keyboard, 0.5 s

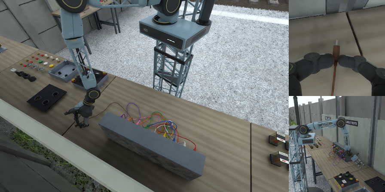R -477 801 406, -52 74 -42, -71 -10 70, 6, tips 0 -17 158, 30 114 166, 0 12 161, -30 112 168. Camera 855, -2 78 62, 100 3 0

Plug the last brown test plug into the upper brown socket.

> d10 r9 w5 x6 thumb 0 0 -1 index 0 -2 2 middle 0 0 -1 ring 0 -6 5
